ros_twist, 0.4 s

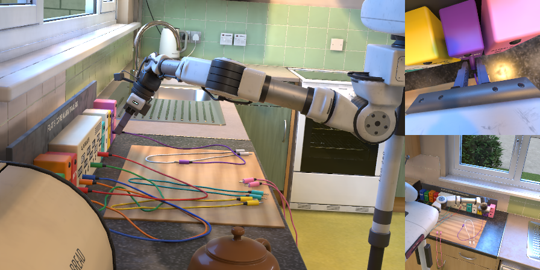R 877 -346 63, 48 -2 -88, -2 -100 1, 19. Base. Camera 705 1407 456, -4 -97 -22, -100 3 7

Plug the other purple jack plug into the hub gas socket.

twist: {linear: {x: -0.062, y: 0.007, z: 0.058}, angular: {x: 0.00, y: 0.00, z: 0.00}}
gripper: {position: 0.019}
cmd_vel: {linear: {x: 0.000, y: 0.000}, angular: {z: 0.000}}
